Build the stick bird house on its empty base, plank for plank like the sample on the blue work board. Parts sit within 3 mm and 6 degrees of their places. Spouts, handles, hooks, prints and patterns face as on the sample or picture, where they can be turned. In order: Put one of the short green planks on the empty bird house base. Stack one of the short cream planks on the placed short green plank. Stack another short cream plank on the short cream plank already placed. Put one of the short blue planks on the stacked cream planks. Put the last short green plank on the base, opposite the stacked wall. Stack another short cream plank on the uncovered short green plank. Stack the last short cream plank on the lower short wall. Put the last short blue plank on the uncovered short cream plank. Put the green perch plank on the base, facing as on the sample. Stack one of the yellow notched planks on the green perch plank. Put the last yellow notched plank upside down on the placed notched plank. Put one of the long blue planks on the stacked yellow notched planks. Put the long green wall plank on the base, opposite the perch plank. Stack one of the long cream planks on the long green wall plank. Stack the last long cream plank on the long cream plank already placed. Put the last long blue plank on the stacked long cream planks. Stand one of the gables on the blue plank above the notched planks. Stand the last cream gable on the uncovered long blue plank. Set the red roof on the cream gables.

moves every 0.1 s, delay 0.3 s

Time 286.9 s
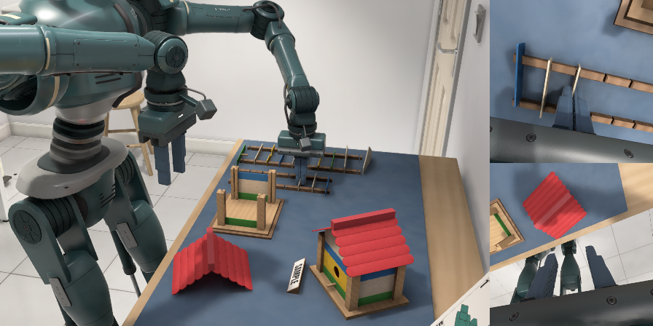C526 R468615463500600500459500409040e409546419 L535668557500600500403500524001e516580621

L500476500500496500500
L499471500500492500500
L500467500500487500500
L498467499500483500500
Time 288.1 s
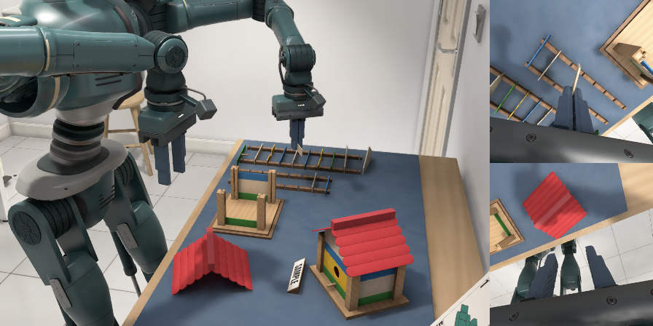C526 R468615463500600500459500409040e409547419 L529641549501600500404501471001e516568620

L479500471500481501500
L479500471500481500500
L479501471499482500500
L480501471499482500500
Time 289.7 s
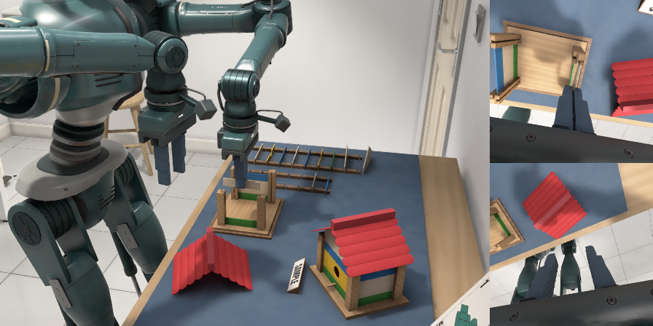C526 R468615463500600500459500409040e409547419 L498644506499600500474500403001e518570575

hold
hold
L500502500
L500505501
L500507501
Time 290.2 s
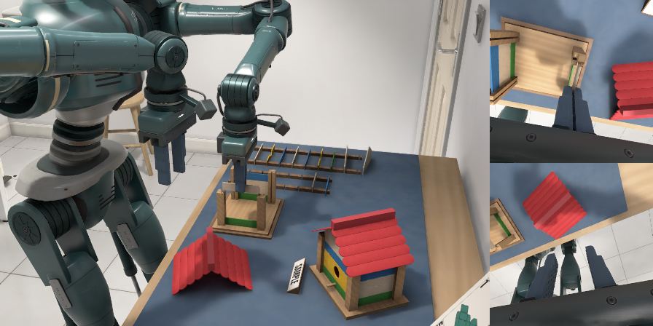C526 R468615463500600500459500409040e409547419 L498645506499600500475500403001e518570575

L500508500
L500513500e499502496
L500517500e500506497
L501520500e499511496
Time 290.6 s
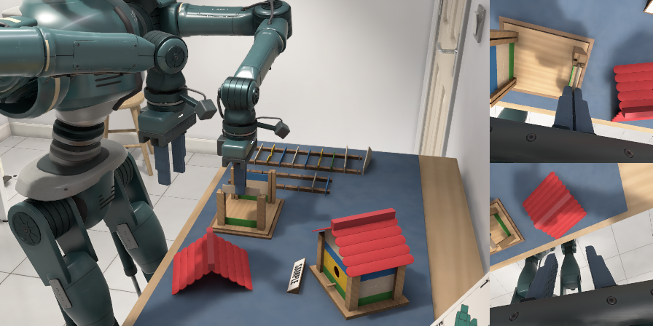C526 R468615463500600500459500409040e409547419 L498647506499600500475500403001e518572575

L501521500
L500520500
L500518500
L500514500
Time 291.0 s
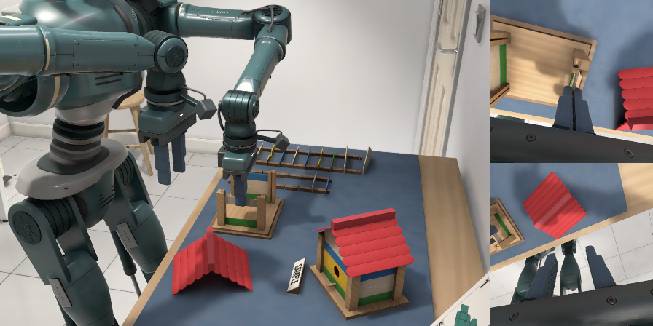C526 R468615463500600500459500409040e409547419 L498656506499600501475500403001e517575573

L500509500
L500504500
hold
hold
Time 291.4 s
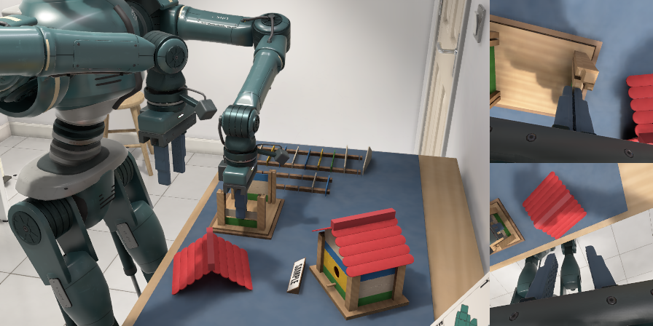C526 R468615463500600500459500409040e409547419 L498662506499600501475500403001e517579573

hold
L500500500500500500515
hold
hold
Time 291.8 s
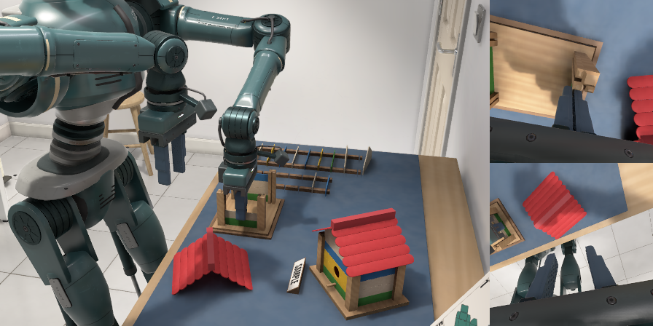C526 R468615463500600500459500409040e409547419 L498662506499600500475500403001e517579573

hold
L500499500
L500493500
L500484500
L500472500
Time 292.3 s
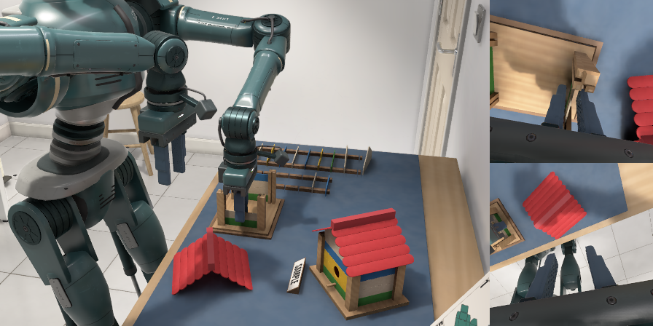C526 R468615463500600500459500409040e409547419 L498662506499600500475500403016e517579573

L500464501500500500511
L503462503500501500500
L506467507501503500500
L511478512501509500500
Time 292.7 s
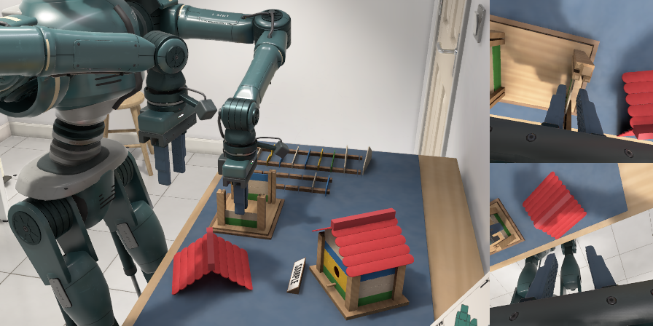C526 R468615463500600500459500409040e409547419 L498653506499600500475500403016e518573574

L516490517500515500500
L520499521500518500500
L522502523500518500500
L522503523500518500500
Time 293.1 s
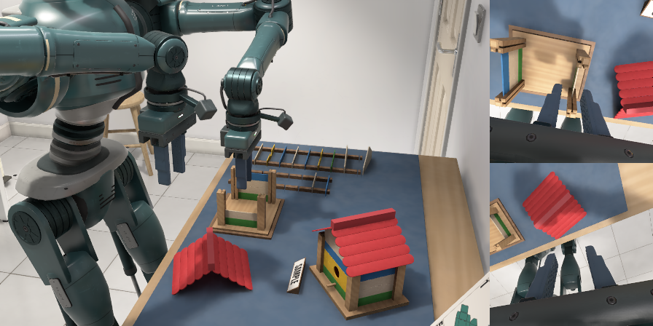C526 R468615463500600500459500409040e409547419 L501641510500600501466500406027e519568581

L522504523500518500500
L523504524501519500500
L523503524501519500500e499497522
L522503524500518500500
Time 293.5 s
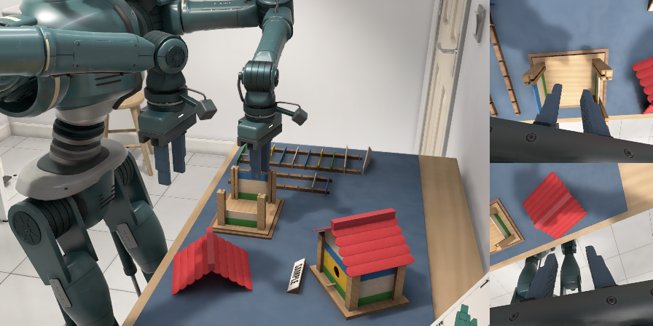C526 R468615463500600500459500409040e409547419 L510642519500600500442500418027e520568592

L522502523500518500500
L523502523500518500500
L523503524500518500500
L522504524500519500500
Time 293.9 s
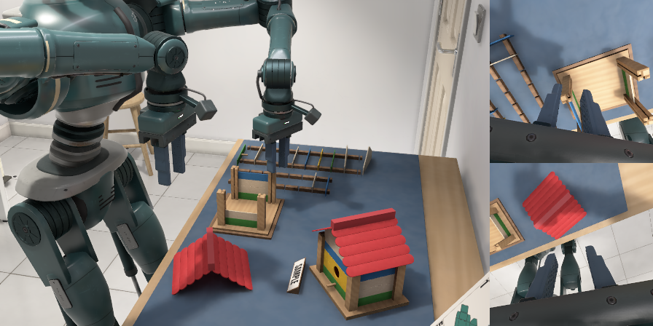C526 R468615463500600500459500409040e408547419 L520643529499600500423500437027e520568602

L522503524500519499500
L522503523500518499500
L522503523501518500500
L520506521501518500500
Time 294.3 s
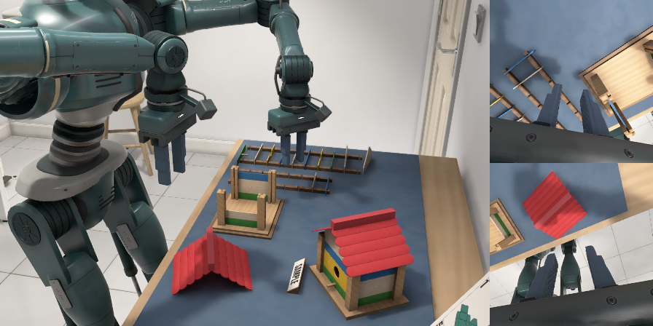C526 R468615463500600500459500409040e408547419 L530645539500600500408500460027e519570612

L518509518500519500500
L514514515500519500500e498503507
L511518511500518500500
L507524506500518500500
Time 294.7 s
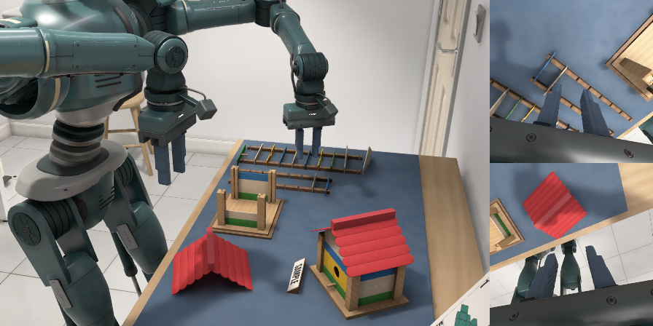C526 R468615463500600500459500409040e408547419 L539647549500600500401500486027e517571617

L503527503500517500500
L501523501500512499500
L500517500500506499500
L500509500500502500500
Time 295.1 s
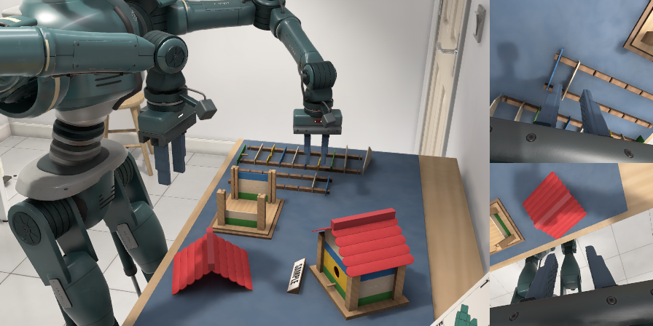C526 R468615463500600500459500409040e409547419 L543655553500600500401500513027e517575617

L500503500
hold
hold
L499504503500502500493
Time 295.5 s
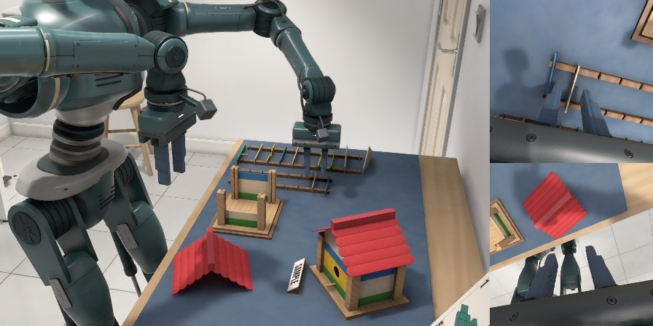C526 R468615463500600500459500409040e409547419 L543662553500600500402500522027e517577617

L499509505500503500500
L499512504
L500513502
L500511501
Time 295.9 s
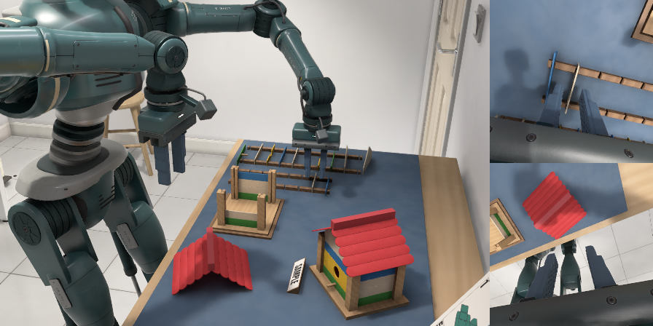C526 R468615463500600500459500409040e409547419 L543663554500600500403500524020e517578617

L500509500
hold
hold
hold
